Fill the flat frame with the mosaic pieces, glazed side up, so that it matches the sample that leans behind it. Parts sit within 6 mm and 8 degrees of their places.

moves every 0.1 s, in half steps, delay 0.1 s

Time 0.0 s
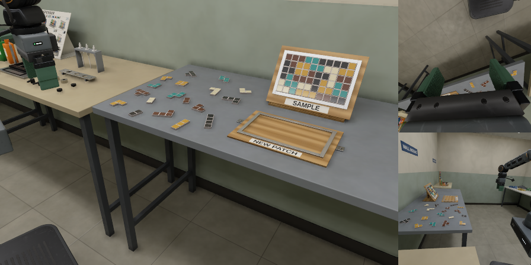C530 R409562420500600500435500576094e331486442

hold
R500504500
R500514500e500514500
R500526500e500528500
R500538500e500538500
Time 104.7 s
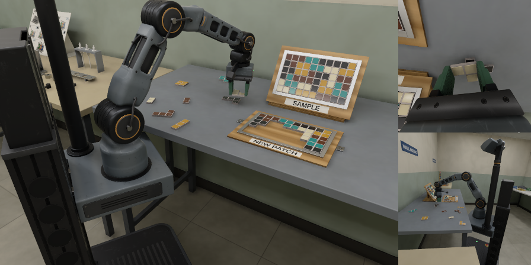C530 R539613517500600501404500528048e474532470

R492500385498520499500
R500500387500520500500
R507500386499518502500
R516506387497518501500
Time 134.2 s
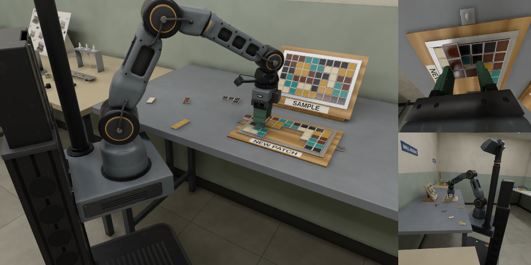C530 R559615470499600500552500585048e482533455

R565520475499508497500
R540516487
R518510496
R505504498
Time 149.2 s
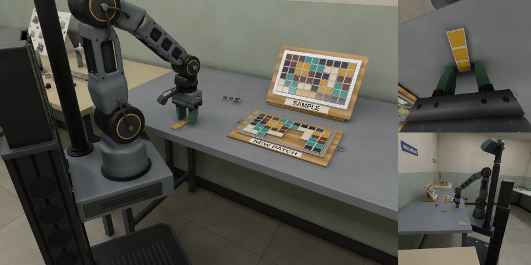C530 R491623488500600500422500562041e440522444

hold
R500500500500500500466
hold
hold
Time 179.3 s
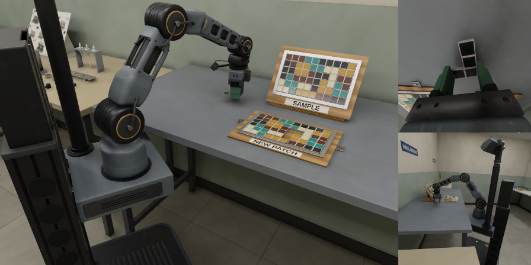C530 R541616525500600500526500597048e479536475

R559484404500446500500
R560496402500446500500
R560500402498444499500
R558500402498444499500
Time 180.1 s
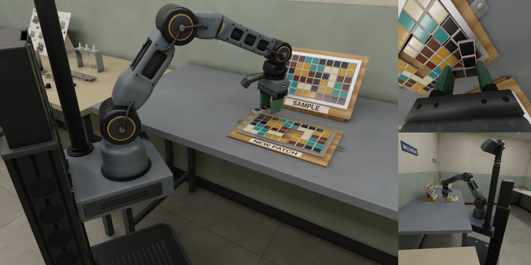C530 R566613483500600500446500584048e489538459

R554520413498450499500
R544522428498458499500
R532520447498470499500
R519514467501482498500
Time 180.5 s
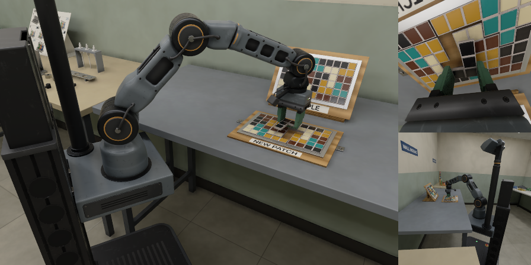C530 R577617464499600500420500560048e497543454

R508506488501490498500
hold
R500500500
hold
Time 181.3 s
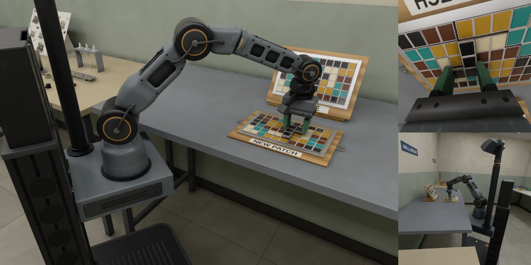C530 R579619462500600500417500555048e498544453

R500510500
R500508500
R500506500
hold
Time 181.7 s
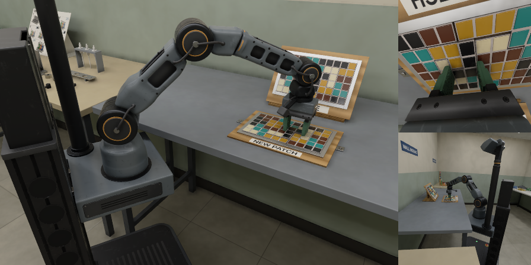C530 R579621462500600500417500555048e498544453

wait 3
R499500502500502500514
R499500502500502500506
hold
hold
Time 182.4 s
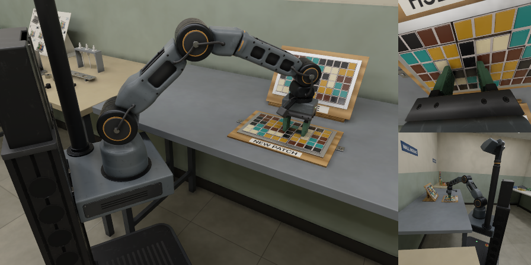C530 R579621462500600500417500556052e498545453

hold
hold
hold
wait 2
R500486500
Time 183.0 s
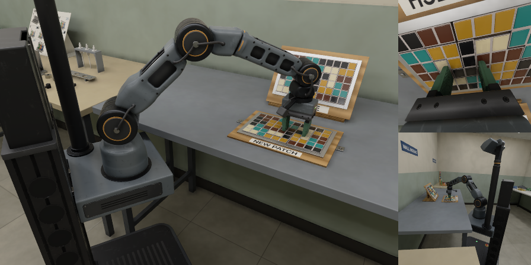C530 R579621462500600500417500556054e498545453

R496472498500500500540
R479464493
R462450487
R458384485
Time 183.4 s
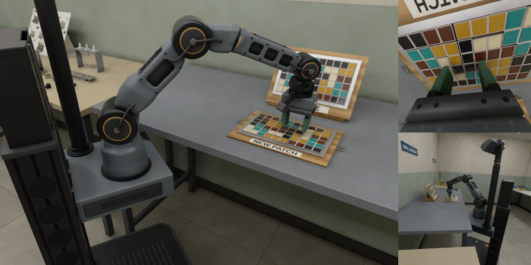C530 R575615461500600500417500556056e492539452

R464332488
R475378492
R493458496499498502500
hold
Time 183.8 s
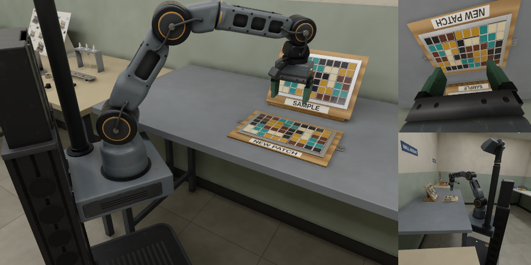C530 R569589459501600500417501556092e484533451

hold
hold
hold
hold
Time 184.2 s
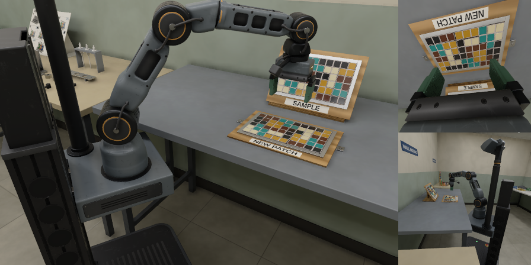C530 R569590459500600500417500555094e485534451

hold
hold
hold
hold
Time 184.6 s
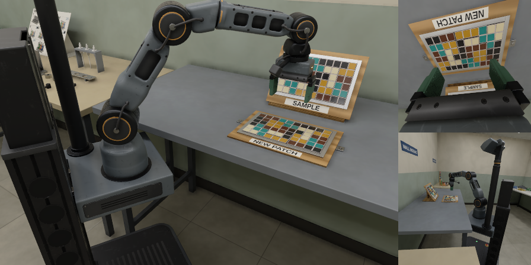C530 R569590459500600500417500555094e485534451

hold
hold
hold
hold
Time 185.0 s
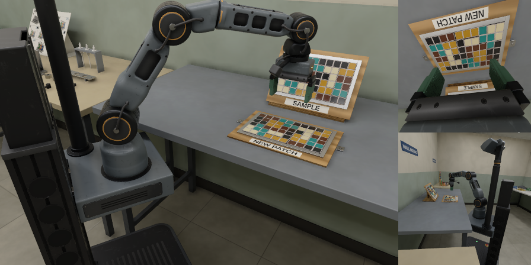C530 R569590459500600500417500555094e485534451

done
